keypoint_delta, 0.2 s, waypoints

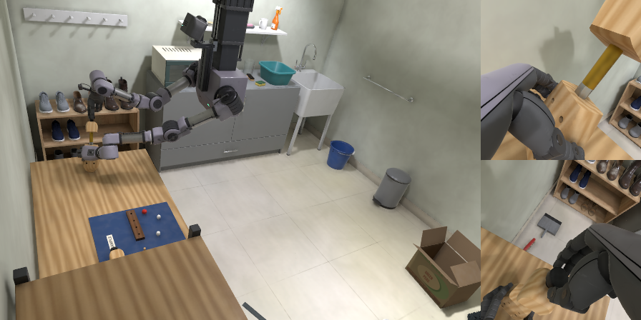R -648 913 1623, 7 91 -42, -43 41 81, 25, tips 14 27 124, 22 67 126, 5 66 125, -12 42 56, -28 39 51. L -632 1091 1540, -23 69 69, 97 15 18, 75, tips 16 -1 124, 25 -91 126, 5 -91 125, -15 -92 121, -34 -75 112. Base. Camera 1200, 10 54 84, 98 -18 0

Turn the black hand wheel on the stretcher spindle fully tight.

R500499500494507512506495488t504518495i500489497m500491497r500501500l500501500 L500501499486496498515500503t500464496i499519499m500506500r500502500l502510500 B500500500
